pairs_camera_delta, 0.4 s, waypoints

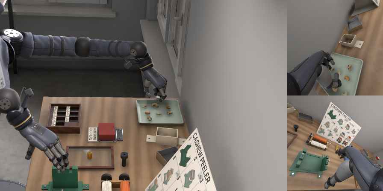R -289 192 1426, -6 86 50, 97 17 -17, 96, tips 15 -12 123, 21 106 124, 4 106 125, -13 107 122, -28 104 102. L 43 19 2018, -7 86 51, -82 -34 46, 18, tips 17 -23 106, 17 -68 108, 6 -44 75, -10 -40 66, -21 -39 60. Base. Camera 1121, 6 -86 -51

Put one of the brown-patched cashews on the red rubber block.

R: position x=+1 y=+0 z=+0 rotation rx=+0.0 ry=+0.0 rz=+0.1 | L: position x=+68 y=+21 z=+48 rotation rx=-0.7 ry=+6.2 rz=+2.9 grip=-4 thumb thumb_x=+0 thumb_y=-2 thumb_z=-1 index index_x=+0 index_y=+1 index_z=+0 middle middle_x=+0 middle_y=+0 middle_z=-1 ring ring_x=+0 ring_y=-1 ring_z=+0 little little_x=+0 little_y=+0 little_z=+0 | base forward=+0 left=+0 turn_left=+0.0
